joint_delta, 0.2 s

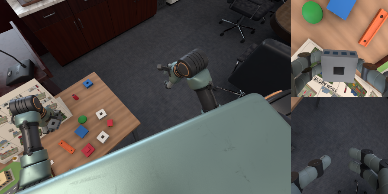R joints -6 17 139 15 -104 43, 424 -266 304, 45 0 -89, 77 -50 39, 27, tips 0 -23 145, 12 22 146, -12 22 146. L joints 10 13 93 6 -99 -30, 480 344 141, 5 12 -99, -87 49 2, 49, tips 0 33 145, 12 -33 146, -12 -33 147. Torso joints 888. Base. Camera 112 -24 830, 43 -18 -89, -38 -92 0

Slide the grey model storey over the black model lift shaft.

R500500500499500500499t500500500i500500500m500500500 L441583595573465613485t500487497i500511498m500511498 B500500500
